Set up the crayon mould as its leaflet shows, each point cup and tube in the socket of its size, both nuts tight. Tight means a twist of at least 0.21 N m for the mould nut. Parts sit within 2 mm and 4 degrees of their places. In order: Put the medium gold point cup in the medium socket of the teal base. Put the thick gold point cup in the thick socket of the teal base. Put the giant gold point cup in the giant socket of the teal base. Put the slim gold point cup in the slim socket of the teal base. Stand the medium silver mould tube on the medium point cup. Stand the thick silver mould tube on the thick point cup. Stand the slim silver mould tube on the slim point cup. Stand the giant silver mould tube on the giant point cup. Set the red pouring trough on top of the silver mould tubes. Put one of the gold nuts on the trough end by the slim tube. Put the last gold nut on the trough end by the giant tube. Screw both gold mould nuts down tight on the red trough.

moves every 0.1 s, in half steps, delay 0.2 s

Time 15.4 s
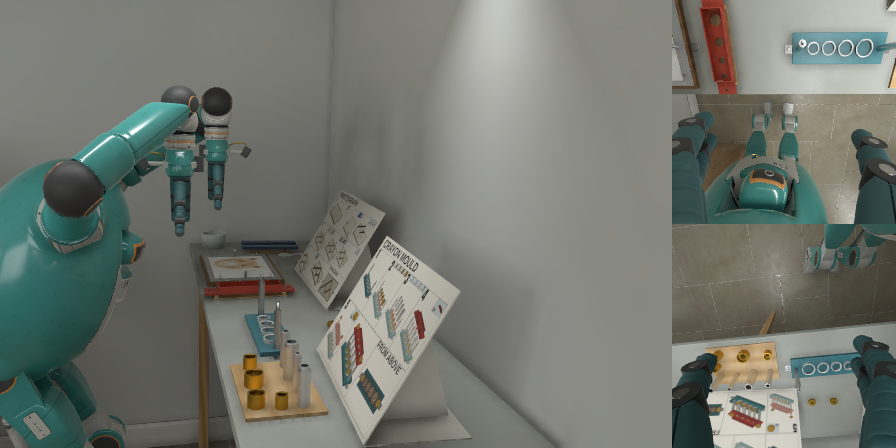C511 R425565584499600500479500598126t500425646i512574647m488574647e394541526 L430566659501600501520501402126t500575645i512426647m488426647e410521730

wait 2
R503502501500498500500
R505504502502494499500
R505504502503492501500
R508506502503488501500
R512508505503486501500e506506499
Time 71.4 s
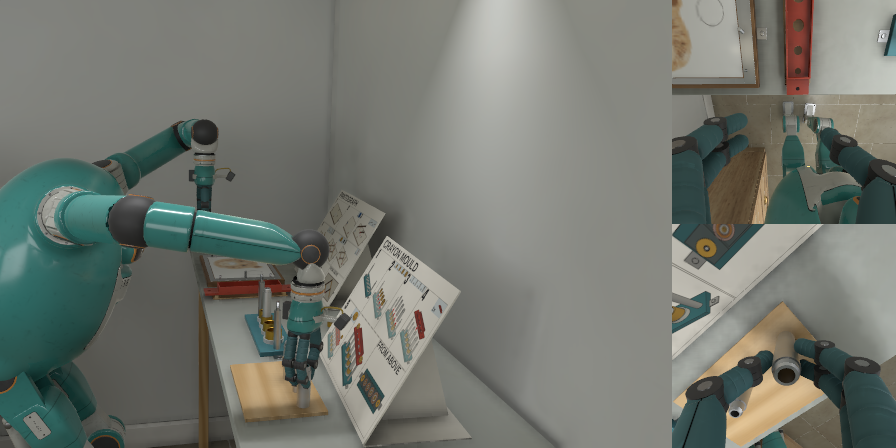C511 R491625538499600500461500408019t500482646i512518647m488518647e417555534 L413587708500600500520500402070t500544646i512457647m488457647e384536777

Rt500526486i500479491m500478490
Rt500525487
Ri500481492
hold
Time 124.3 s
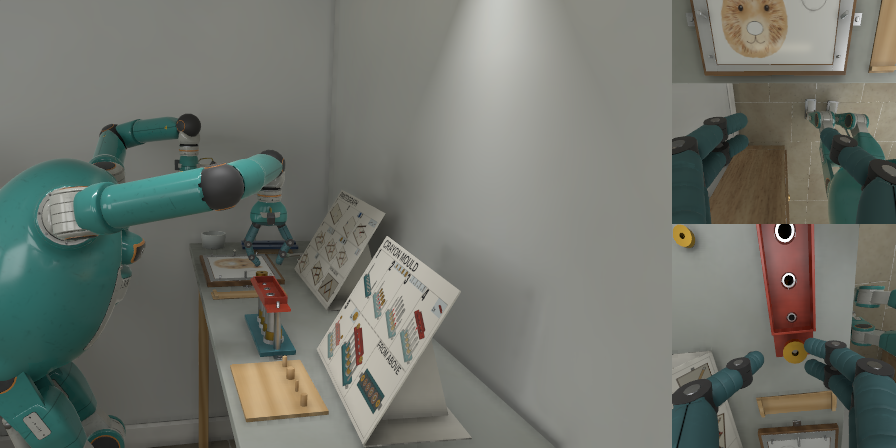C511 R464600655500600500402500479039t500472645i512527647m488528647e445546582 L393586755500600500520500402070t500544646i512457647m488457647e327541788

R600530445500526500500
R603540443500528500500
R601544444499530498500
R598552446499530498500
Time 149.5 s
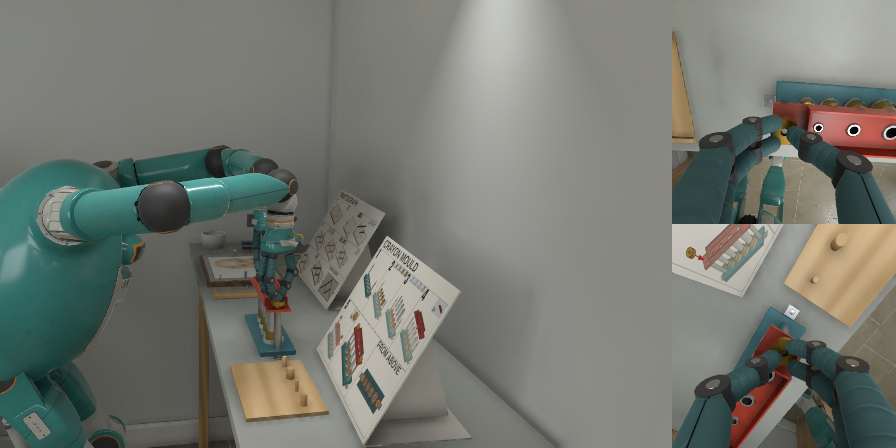C511 R473606603499600500445500416005t500488646i512511647m488510646e427550544 L459607657500600500537500407004t500511646i512490647m488490647e423549722

R500502500500386500500 L501502502500386500500e496482500
R500500500498386501500 L501500502500386500500
R499500498500386500500 L500500500500386500500i500499500
R499502498500386500500 L500502500501386502500
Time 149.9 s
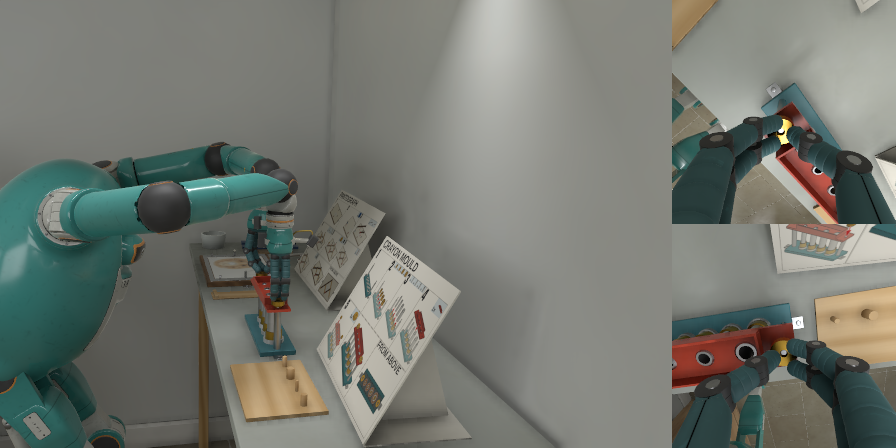C511 R473606603500600500527500404005t500488646i512511647m488510646e427551544 L459607657500600500595500468003t500511646i512491647m488490647e422546722

R500500500499386498500 L500500500500386500500
R500502500499386498500 L500500500500386500500
R500502500500386500500e499500498 L498500501498386501500
R499502498498386501500 L500502500498386501500
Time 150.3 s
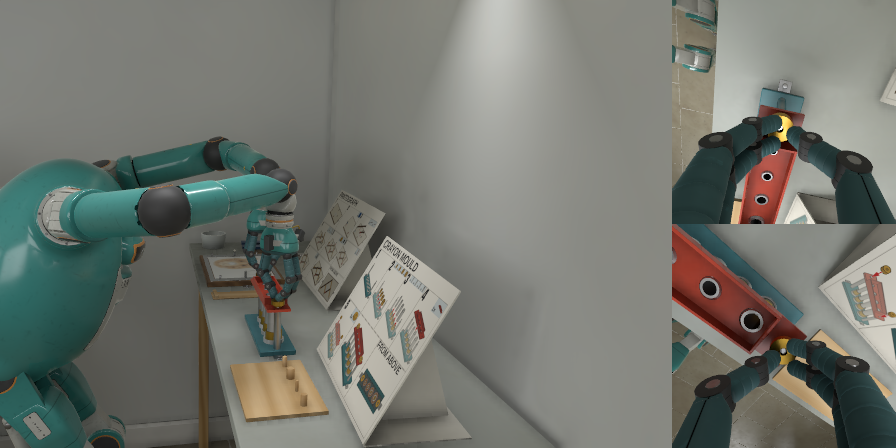C511 R473606603500600499591499458005t500488646i512511647m488510646e427552544 L459607657500600500586500551004t500511646i512490647m488490647e422543721

R500500500500386500500 L500500500501386502500
R500508500500412500500 L500508500501412502500
R502522499500456500500 L500522500500456500500
R500526500500514500500 L501526502500514500500
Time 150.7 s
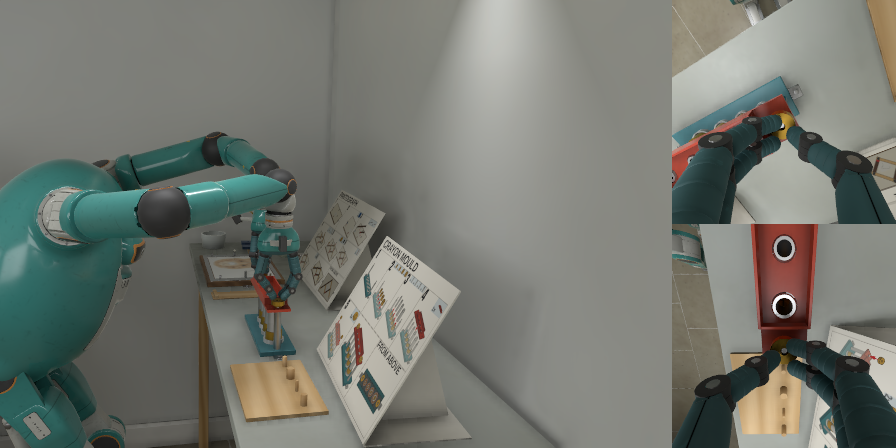C511 R473606603500600500591500542005t500488646i512511647m488510646e427553544 L459607657500600500517500599004t500511646i512490647m488490647e421539721

R502526499498572501500e500498500 L501528502501572502500
R502526499499604503500 L501528502501604502500
R503526501501614502500 L502528503503614501500t500498499
R503526501501618502500 L502528503503618501500i500498501m500499501e506524503
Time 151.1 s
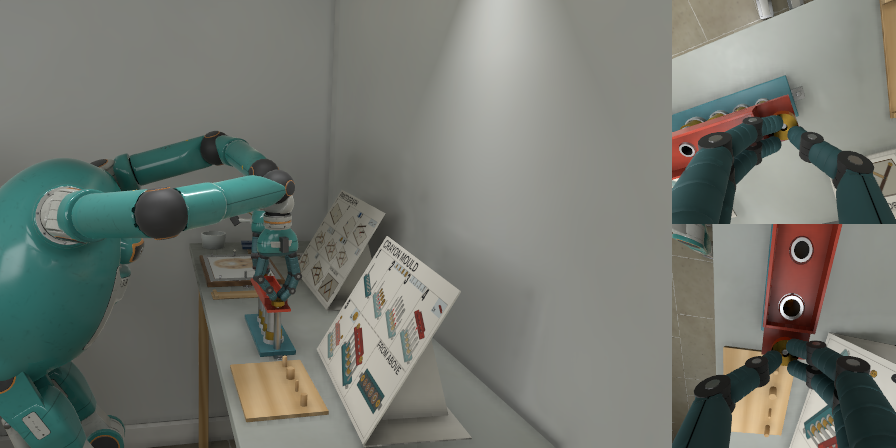C511 R473607603502600500593499537004t500489645i512510646m488510646e427553544 L459607656501600499522501598004t500512646i512491645m488490646e421540721

R504526500499618503500 L503528505503618501500t500495498i500501500m500502500e507522501
R504526500499616503500t500499502 L504526507503618501500t500490496i500504499m500505498
R503526498501616502500m500500501 L504526507503616501500t500486494i500508498m500509497
R503526498501618502500 L503526505504616500500t500484493i500510497m500509497
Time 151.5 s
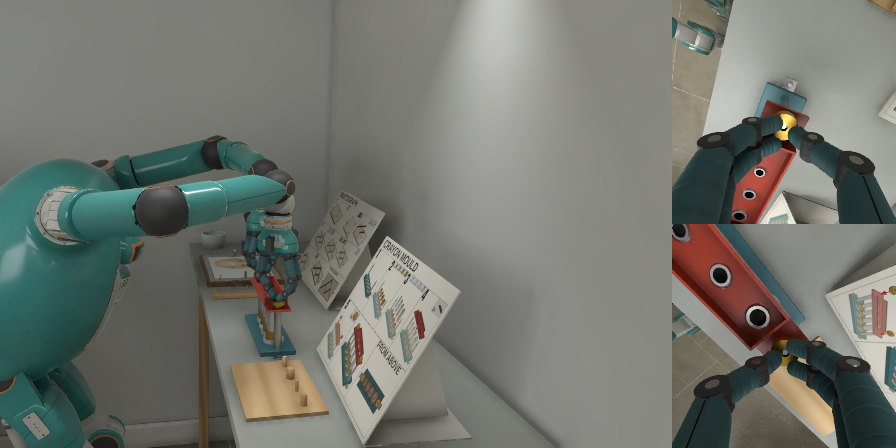C511 R473607603501600500589499454004t500489645i512510646m488510646e427552544 L459608656501600499588500548004t500512645i512491645m488491645e422543721

R503526498499618503500i500499501e500498500 L501526506503618501500t500485493
R503526498499616503500e502498503 L502526508503618501500t500486493m500502499
R503526498499616503500t500498502 L497522506502618503500t500491496i500501500m500499500
R503526498499618503500m500500501 L493522504504618503500t500494498i500498501m500498501
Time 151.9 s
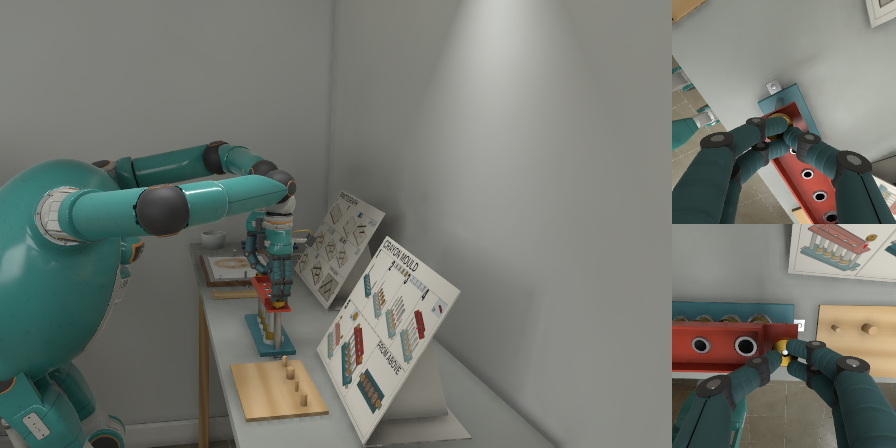C511 R473607604500600500524500403003t500490645i512510646m488510646e427552544 L460608656501600499594499465000t500507643i512497643m488499643e423546722

R503526496499618503500 L493522504504618503500t500495498i500497501m500497501
R503526496499618503500e500498500 L492522507504618503500
R503526496499618503500e500496500 L493522508504616503500t500495498i500498501
R503526496499616503500i500501501 L497522511505616502500t500493498i500499501
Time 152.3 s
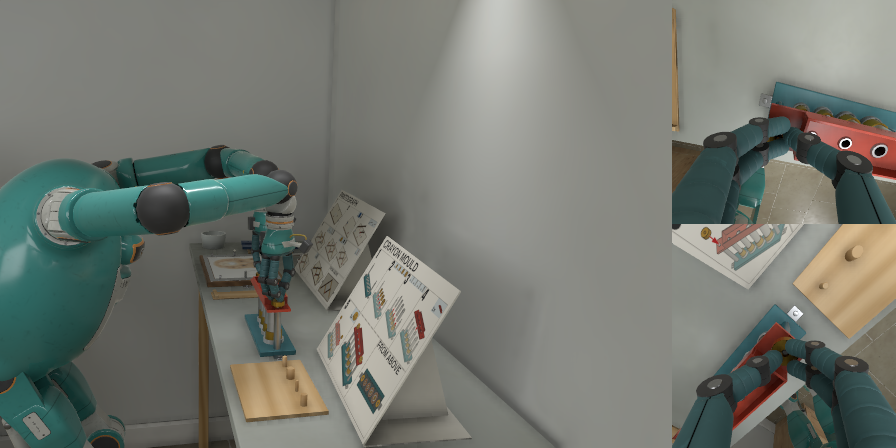C511 R473607604500600501442501419003t500490646i512509647m488510647e427551544 L460608655502600499534498406000t500508643i512497643m488498643e423549722

R503526496499616503500 L500524512505618502500t500490496i500501500m500501500
R501526497500618504500t500497502 L501524513505618502500t500488496i500502500m500502500e503514501
R501526497500618504500t500497501 L503524514505616502500t500489496e501512502
R501526497498618505500 L506524515504616500500m500501500
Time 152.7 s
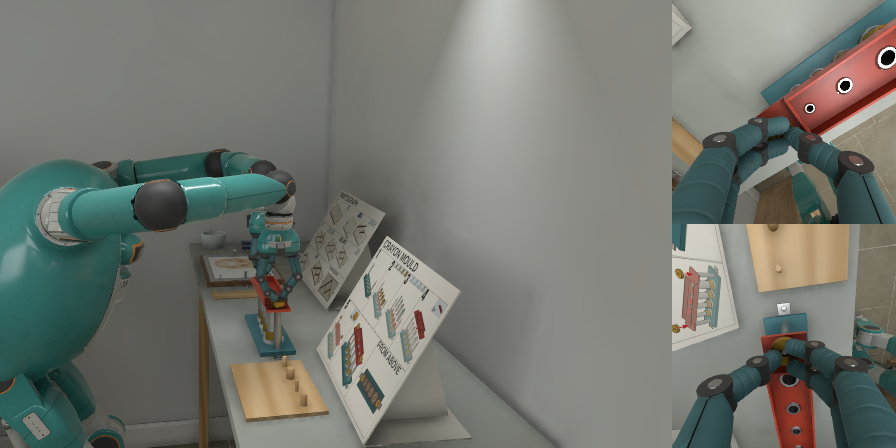C511 R473607603501600501400502491003t500490646i512509647m488510647e426550544 L459608655501600498450499413000t500509644i512497643m488497643e424552723

R501526497500616504500 L509524516503616498500t500491497i500499500m500499501
R501526497500616504500i500502500 L511524517503616498500t500493498m500498501
R501526497500618504500i500503501m500502501e497498499 L512524514503616498500t500494498i500497501m500497501
R501526497500618504500e500498500 L514524513503616498500t500495498m500497501
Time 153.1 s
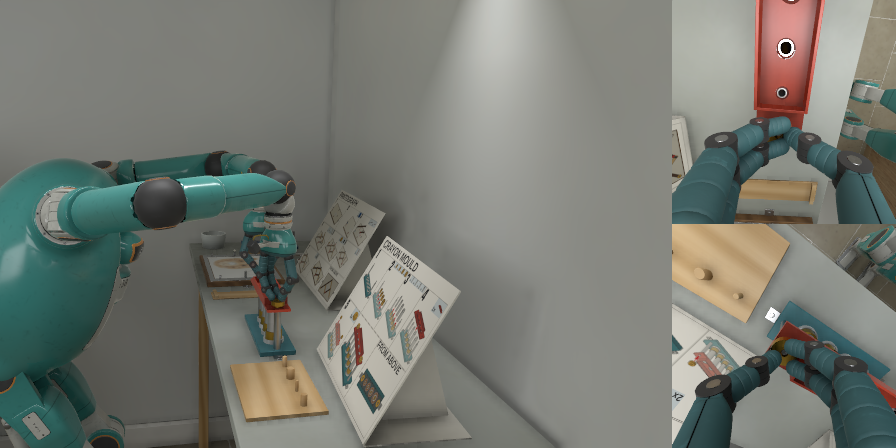C511 R473607603502600501429501570003t500489645i512509646m488509647e426549544 L457608655500600498402500481000t500509644i512498643m488498643e424553723

R502526499502616503500 L516524507503616496500m500497501
R502518499502590503500i500503501 L514516504501590497500t500494498m500498501
R502506499502546503500m500502500 L512502500500544500500t500491497i500501500m500501500
R502498499t500497502i500503501 L511496499500514500500t500489496i500502500m500502500
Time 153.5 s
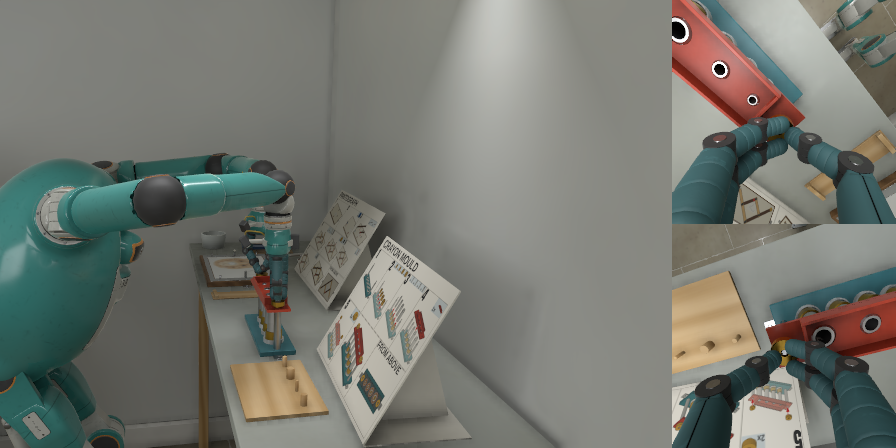C511 R473607603502600500507500600003t500489645i512509646m488509647e426548544 L458608657500600500422500562000t500509643i512497643m488497643e424555723

Li500502499
Ri500499500m500499500 L503498498t500502501i500493503m500493503
Rt500501499m500499500 Lt500502501
Rt500502499
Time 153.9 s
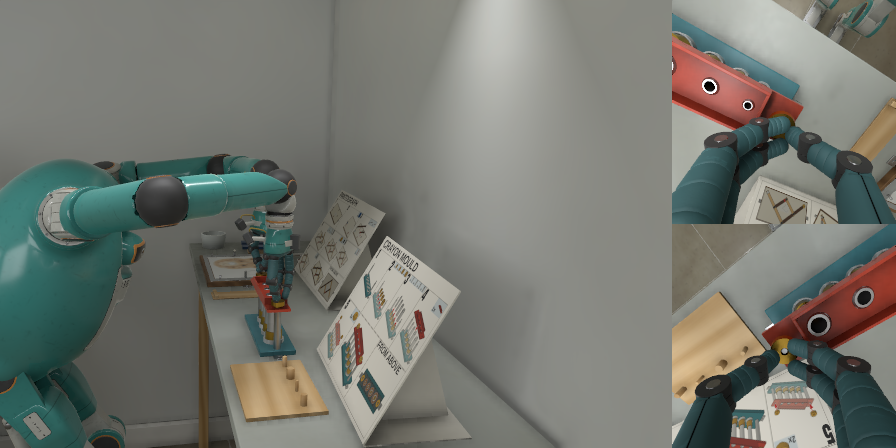C511 R473607603501600500526500597007t500487647i512512647m488511647e426548544 L459608657499600500435499576000t500510645i512498643m488498643e424555723

R500502500500476500500t500502499 L502502499500474500500
R500502500500430500500 L500502500500428500500
R500502500498398501500e501502502 L500502500500398500500
R500504500498388501500 L500504500500388500500t500499500
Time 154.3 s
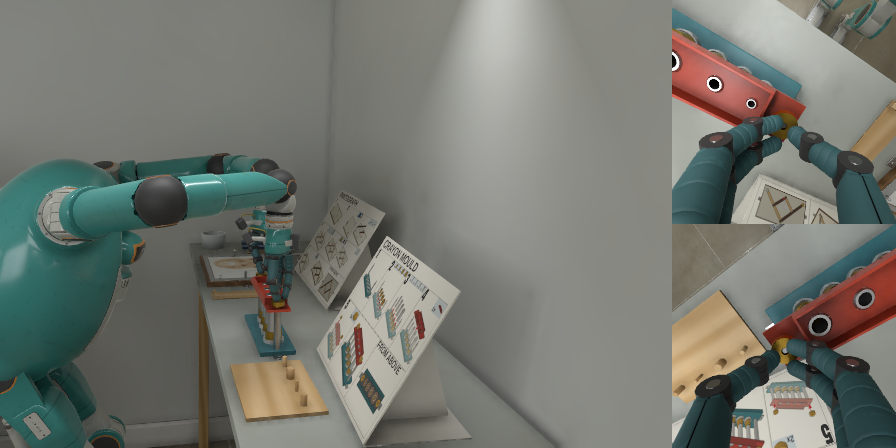C511 R473606603501600500519499598005t500488646i512511647m488510647e426548544 L459607657500600500430500571004t500512646i512491646m488491646e424554723

R501502502500384500500 L500504500500386500500
R500502500500384500500 L499502498500386500500e499488498
R500502500499386498500e502502503 L501502497500386500500
R500504500499386498500 L502502499500386500500
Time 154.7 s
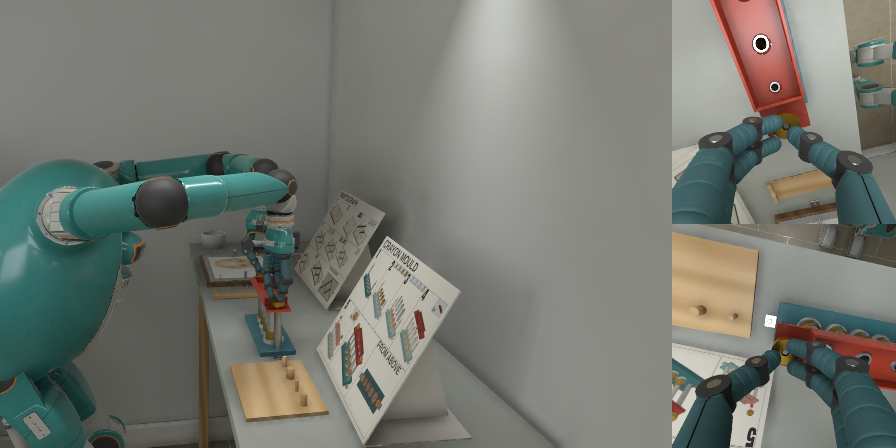C511 R473607603500600501442499581005t500488646i512510647m488510647e426549544 L459607657500600500400500498003t500511646i512491646m488490646e424553723

R501502502500386500500 L500502500501386502500
R501502502498386501500 L500502500499386503500
R501500502497386499500e503500501 L502502499500386500500
R500502500499386498500 L502502499500386500500
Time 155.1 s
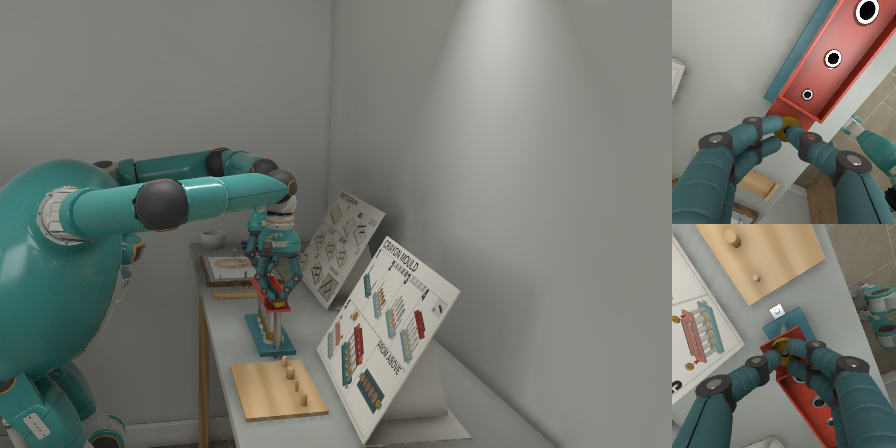C511 R473607603500600501400500509005t500488646i512510647m488510647e426550544 L459607657500600501436501423003t500511646i512490646m488490646e423550723

R500502500500386500500 L500502500500386500500
R500504500498386501500 L500502500500386500500
R500500500500386500500 L502502499500386500500
R500500500500386500500e499498498 L502502499501386502500
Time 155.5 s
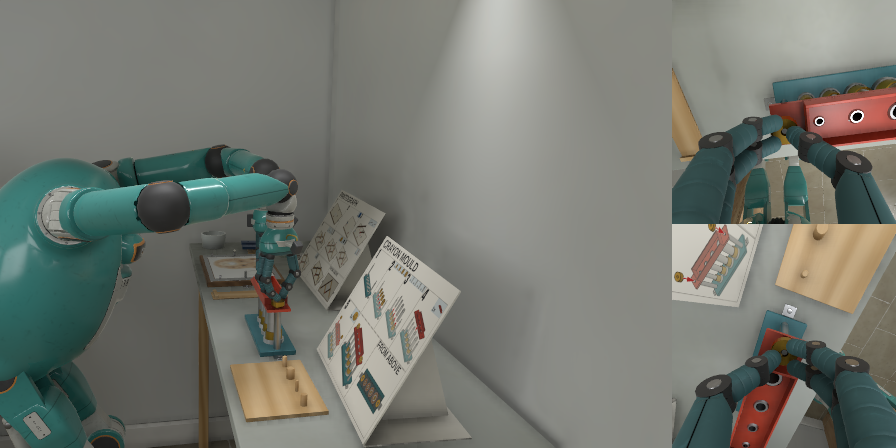C511 R473607603500600500429500430005t500488646i512510647m488510647e427551544 L459607657500600500517500401003t500511646i512490646m488490646e423548722

R499502498500386500500 L501502502501386502500e496484497
R500500500500386500500 L501502502500386500500
R500500500499386498500 L500500500500386500500
R500500500499386498500 L500500500498386501500
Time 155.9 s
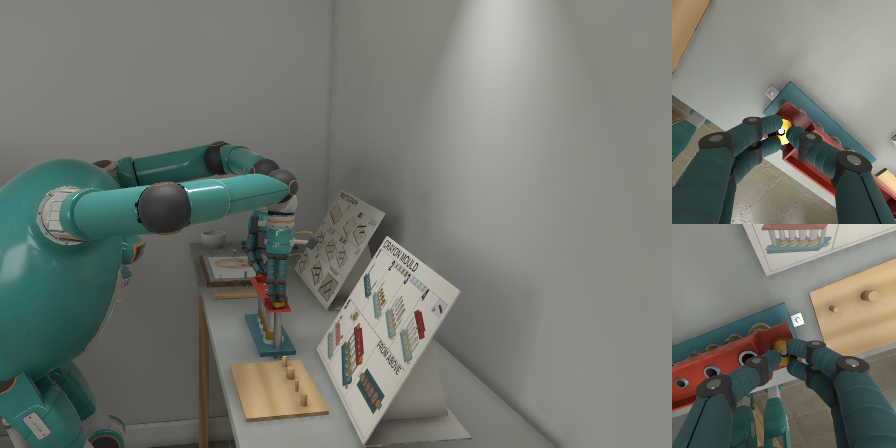C511 R473607603499600500507500400005t500488646i512510647m488510647e427551544 L459607657500600500586500449003t500511646i512491646m488490646e422546722

R497502499500386500500 L500500500500386500500
R498502501498386501500e499500498 L500500500501386502500
R499502498498386501500 L500500500499386503500
R502500499500386500500 L500500500498386501500
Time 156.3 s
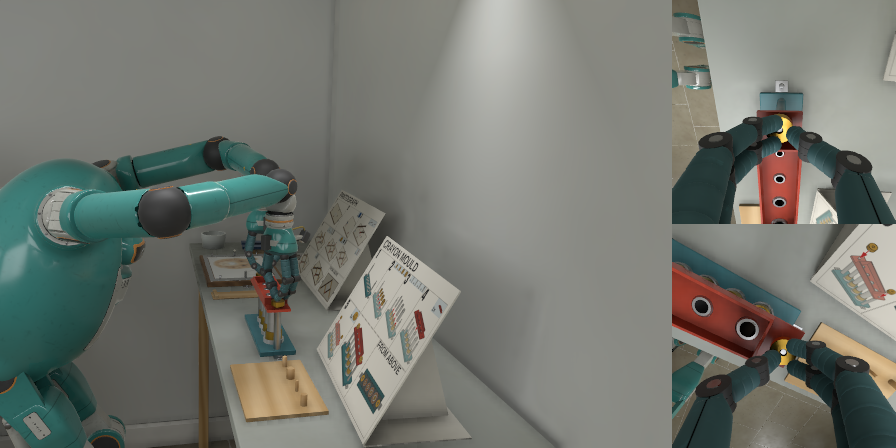C511 R473607603500600500580500440005t500488646i512510647m488510647e427553544 L459607657500600500595500532003t500511646i512491646m488490646e422542721

R502502499500386500500 L498500501500386500500e493474495
R500500500500386500500 L500500500500386500500
R499508498500412500500 L500508500500412500500
R500522500500458500500e499502498 L500522500500458500500
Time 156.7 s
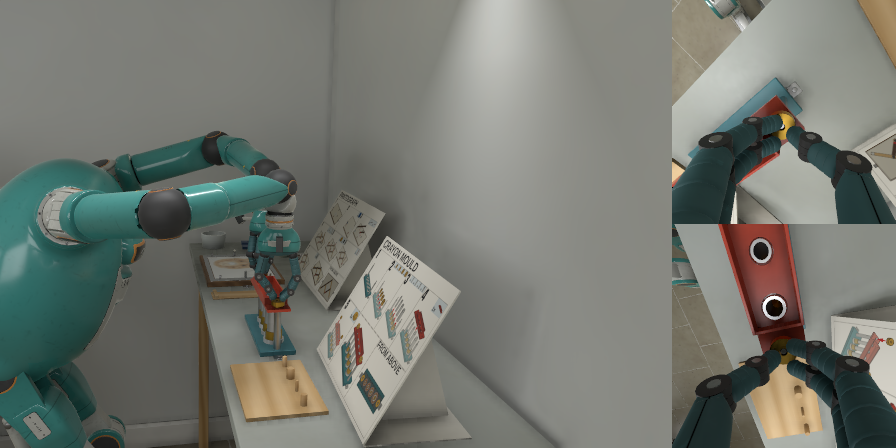C511 R473607603500600500598500522005t500488646i512510647m488510647e427554544 L459607657500600500537500593003t500511646i512490646m488490646e420538720

R500526500500514500500 L500526500501514502500
R502526499500570500500 L500526500501570502500i500498501m500499501
R503526501499604503500 L500526500501606502500t500499499
R503526501499616503500i500499500 L501526502501616502500i500498502
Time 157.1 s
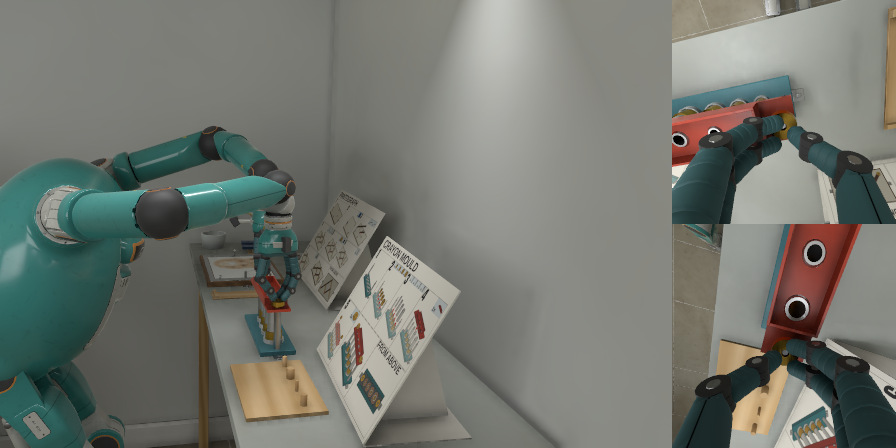C511 R473607603501600500585499552004t500489645i512510647m488510647e427553543 L459608657501600499505500600003t500512646i512491645m488491646e420536720

R503526501501618502500 L502526503503618501500i500497503
R503526498501616502500e500498500 L500526504503618501500m500498502
R503526498501616502500t500499501 L501526506504616500500t500498500
R503526498499618503500 L504526507504616500500
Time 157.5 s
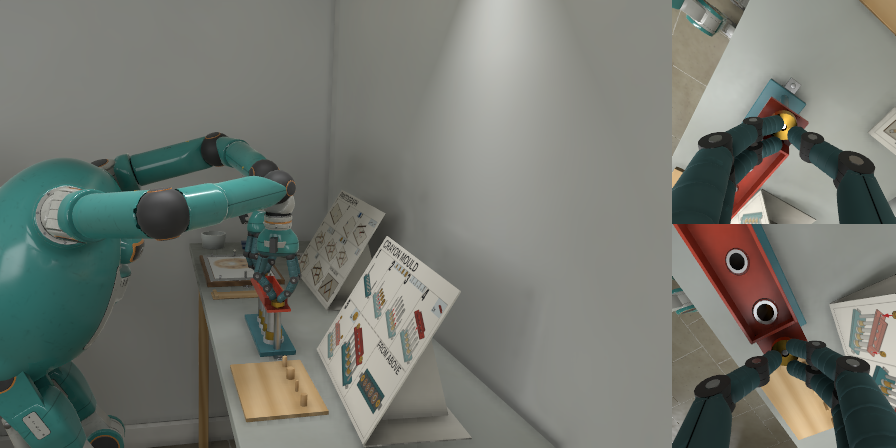C511 R473607603501600500597499475004t500489645i512510646m488510646e427554544 L459608656501600498576500565004t500512645i512492645m488491645e421541721

R503526498499618503500 L505526509504618500500t500497500i500495504m500497503
R503526498499618503500 L505528509503618501500
R503526498499616503500m500501501e500498500 L506528510502616499500i500494504m500496503
R503526498499616503500t500499502 L508528510502616499500t500497499e504520507
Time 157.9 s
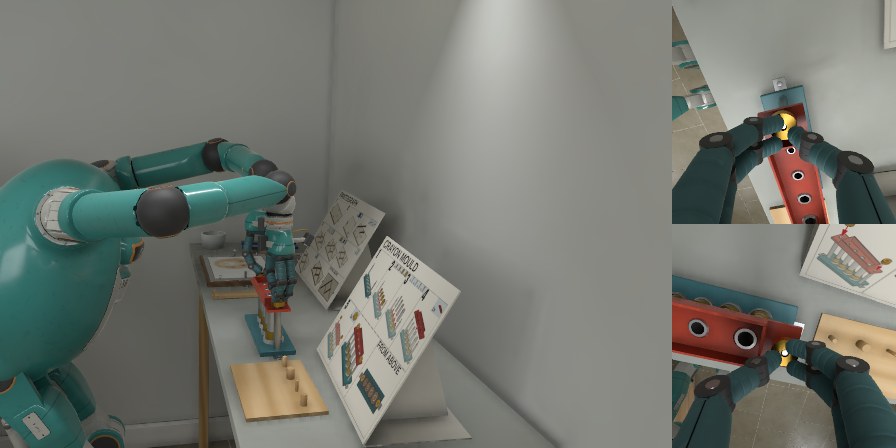C511 R473607603500600500544500410003t500489645i512510646m488510646e427553544 L459608655500600499599500485003t500512646i512492646m488491646e422545721

R503526498499618503500 L509528509502616499500m500495503e504516503
R503526496499618503500i500500501 L509528509503616501500i500493504m500494503e504520503
R503526496499618503500 L508528507502616499500i500492504m500493503
R503526496500618504500i500501501 L508528507502616499500t500497498
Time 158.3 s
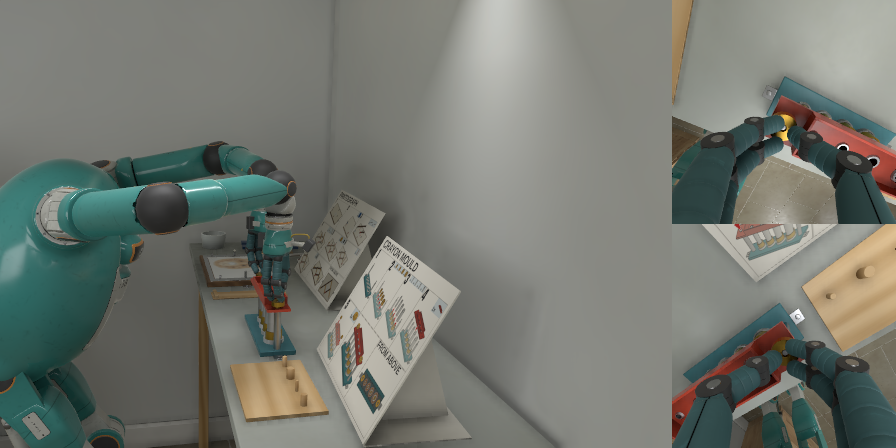C511 R473607604501600501461501408003t500490645i512510646m488510646e427551544 L458608656500600499553499415002t500512646i512492646m488493646e423547722

R503526496500616504500 L508528507502618499500i500491504m500492503
R503526496500616504500t500498501 L507528505503618501500t500496498i500490504m500491504
R501526497500618504500 L507528505501616502500m500490504
R501526497500618504500i500502501e500498500 L507528505501616502500i500489504m500489504
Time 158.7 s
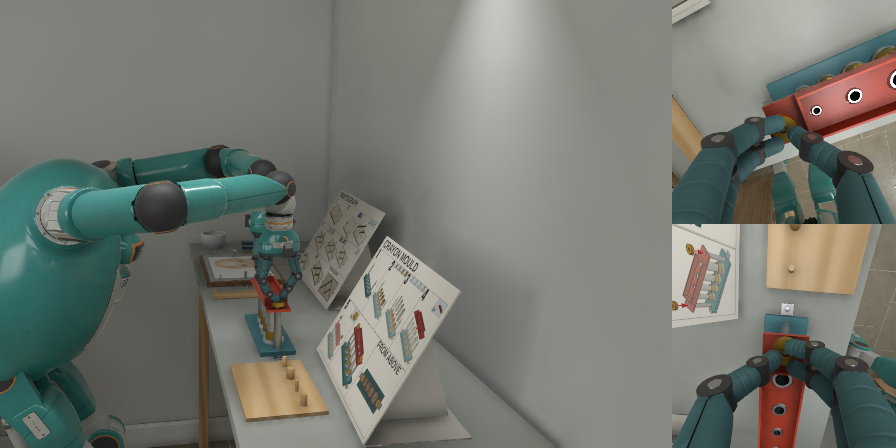C511 R473607604501600501405502470002t500490646i512509646m488510646e427551544 L458608656501600500470500405002t500512646i512493646m488493645e423549722

R501526497501616506500t500498501m500502501e500496500 L507528505500616500500i500488505
R501526497501616506500 L507528505500616500500t500495498m500488505
R501526497500618504500i500503501 L507528505503618501500i500488505m500487505
R501526497500618504500t500497502 L509528504503618501500t500495498i500487505
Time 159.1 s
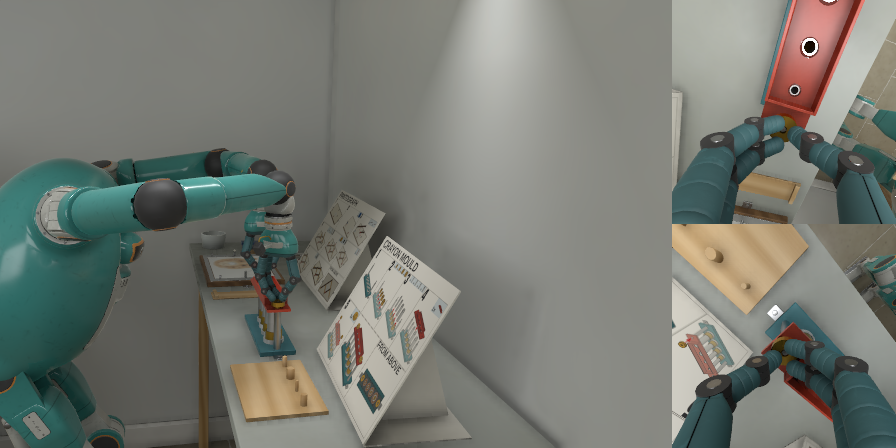C511 R473607603502600501415501553003t500489645i512509646m488509646e426550544 L458608656501600499408501460002t500512646i512492646m488493645e423552723

R499526498502616503500i500503502 L509528504501616502500m500486505
R500526500502616503500m500502501 L509528504501616502500t500494498i500486505
R500518500502592503500i500503502e497498502 L508520502503592501500m500485505
R500506500502546503500m500502501e497490502 L508508502503546501500i500486505
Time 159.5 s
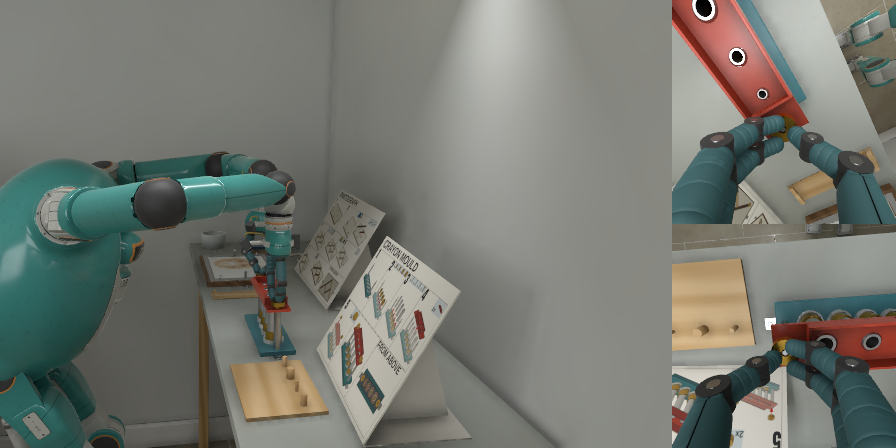C511 R473607603502600500485500599003t500490645i512509646m488510647e426549544 L458608656501600499410501544002t500512645i512492646m488493645e424554723

R500498500i500504502 L507502501i500486505m500485505
Ri500503501m500500499 L504502500t500498500
Rm500499499 Lt500503501i500490503m500502499
Rt500501499i500499499 L500506500i500499501m500510497
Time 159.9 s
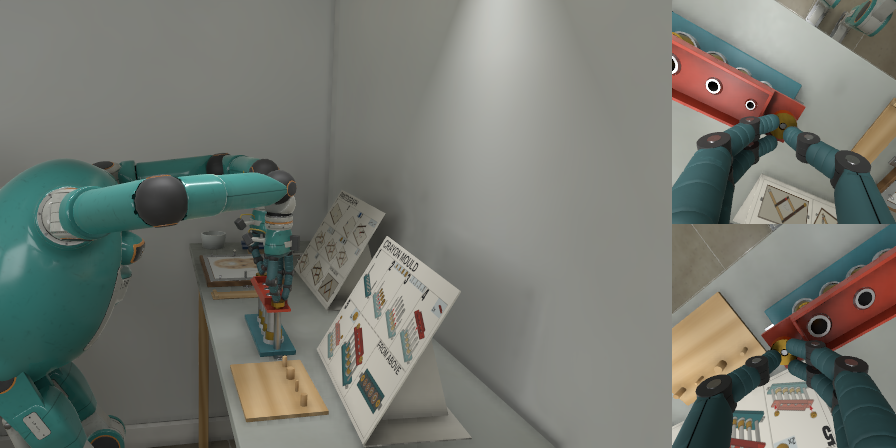C511 R473607603501600500526500597006t500488646i512511648m488511647e426548544 L459607657500600500435500576005t500507644i512487648m488483649e424554723

Rt500502499i500498499 Lt500503501i500503499m500511497
Rt500502499i500498499 Li500505499m500507498
R502502499500474500500t500501499 L500504500498474501500i500506498
R502502499500430500500 L500502500498428501500i500506497e497490504
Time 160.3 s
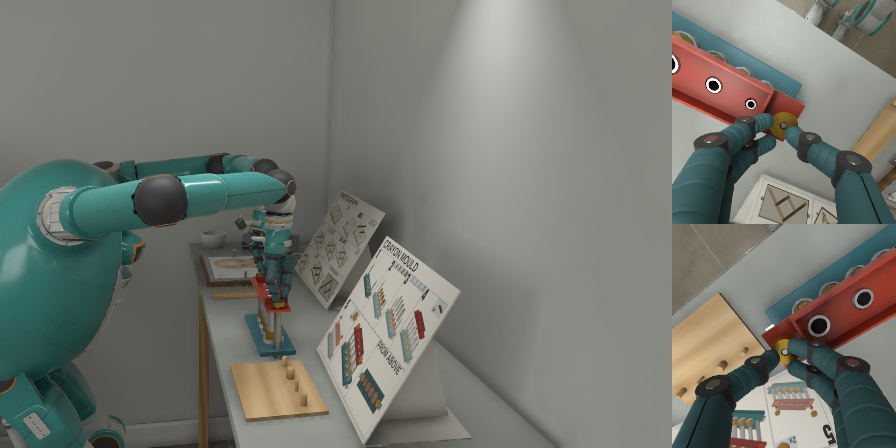C511 R473607603501600500526500596006t500488646i512511647m488510647e426548544 L459607657500600500436500576008t500510645i512482650m488487648e424554723

R500502500498398501500 L498502501500398500500t500501500i500506497
R501502502498388501500 L500502500501388502500
R501504502500386500500 L501504502501386502500i500506498
R501502502500386500500 L500502500500386500500i500502499
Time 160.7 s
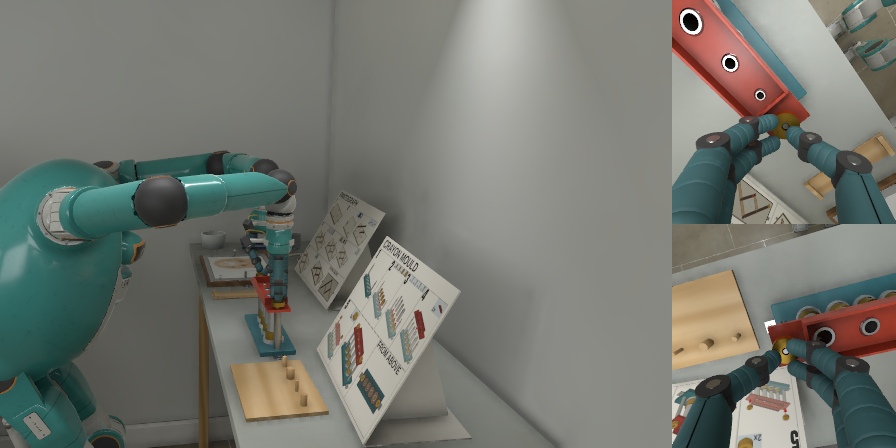C511 R473607603500600500481500598005t500489645i512510647m488511647e426548544 L459607657500600499408501540005t500511645i512487648m488490647e423552723

R500502500499386498500 L499502498500386500500i500500501
R500502500499386498500e503502501 L499502498501386502500i500499501
R500504500498386501500 L502502499501386502500
R501502502500384500500 L502502499500386500500
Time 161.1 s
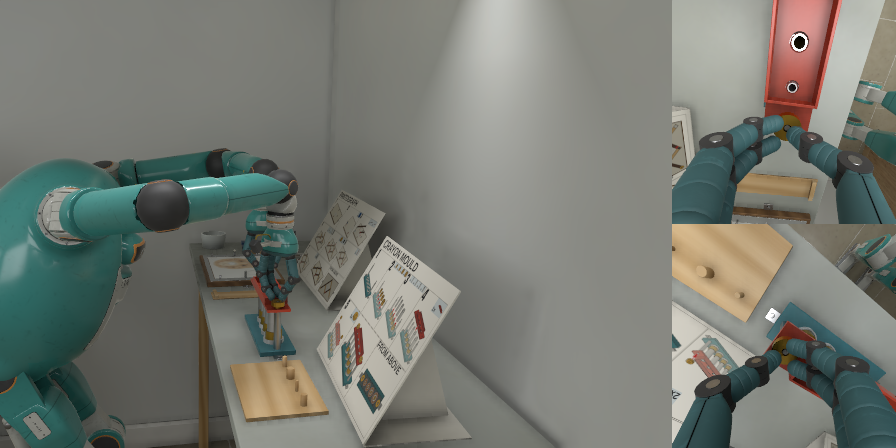C511 R473607603500600501413500550005t500489645i512510647m488511647e426550544 L459607657500600500410500457003t500511645i512491646m488490647e423551723

R500502500500386500500 L500502500500386500500
R500500500499386498500e503498501 L500502500500386500500
R500502500499386498500 L502502499500386500500e496482497
R500502500500386500500 L500502500500386500500
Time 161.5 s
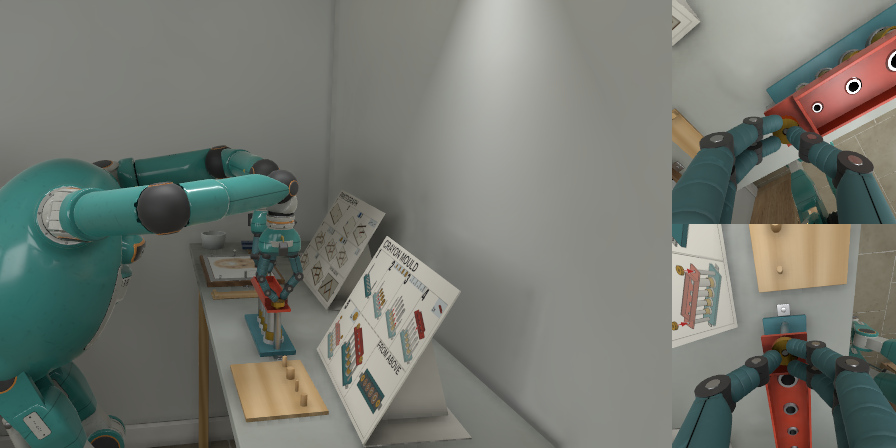C511 R473607603499600501406500467005t500489645i512510647m488511647e427551544 L459607657500600500474500403004t500511645i512490647m488490647e423549722

R500500500500386500500 L500502500500386500500i500499500
R498502501498386501500 L500502500499386503500
R498502501497386499500 L503502501499386503500
R500502500500386500500 L502500499500386500500
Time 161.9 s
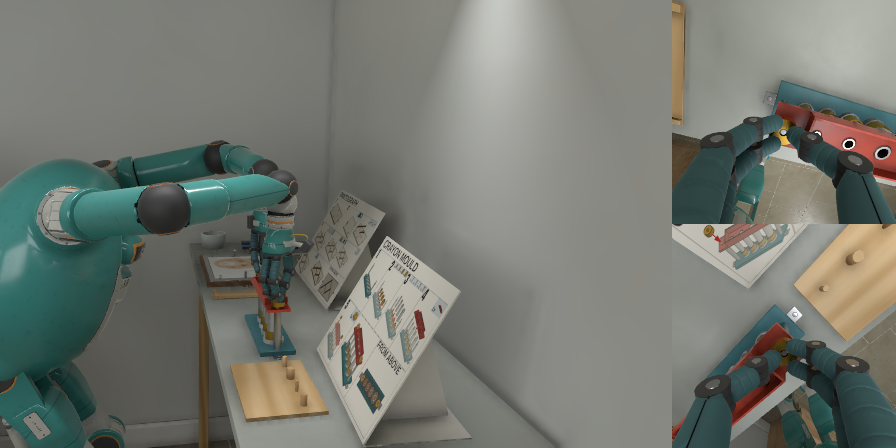C511 R473607603500600500464500407005t500489645i512510647m488511647e427551544 L459608657500600500556500417003t500511645i512491647m488490647e422545722

R500500500500386500500e499500498 L500500500500386500500
R499502498500386500500 L498500501500386500500
R500500500500386500500 L500500500500386500500
R500500500500386500500 L500500500501386502500
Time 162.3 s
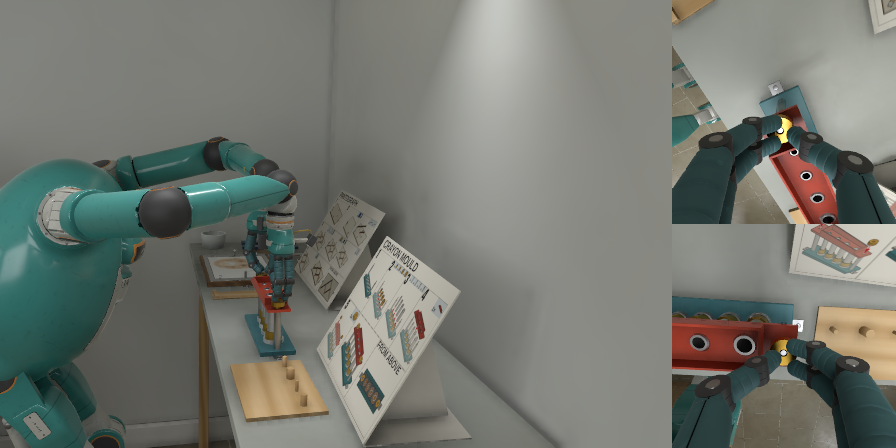C511 R473607603500600499547500412005t500489645i512510647m488511647e427553544 L459608657500600500599500489004t500511645i512490647m488490647e422543721

R499502498500386500500 L500500500499386503500e493476492
R499502498499386498500 L500502500500386500500
R500500500499386498500e500500500 L500500500500386500500
R500500500498386501500 L500500500498386501500
